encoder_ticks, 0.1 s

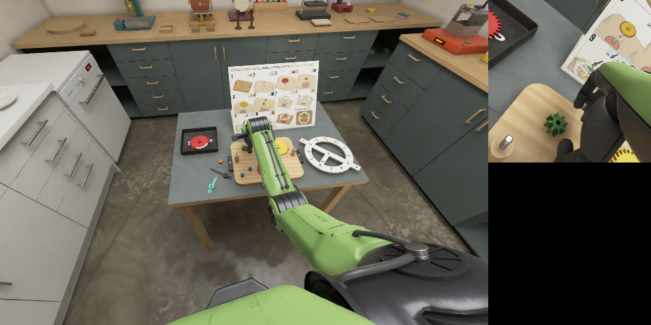R joints 35 3 70 -68 4, 673 -189 48, 0 0 -100, 100 -9 0, 28, tips 16 17 107, 16 77 107, 6 44 74, -10 41 66. Torso joints 771. Base. Camera 122 -20 669, 59 -17 -79, -27 -96 0
2441,2083,2842,1279,2097,28,16,17,107,16,77,107,6,44,74,-10,41,66,771,0,0,2048

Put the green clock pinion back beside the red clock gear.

2445,2078,2801,1316,2087,28,16,17,107,16,77,107,7,43,74,-10,40,65,771,0,0,2048
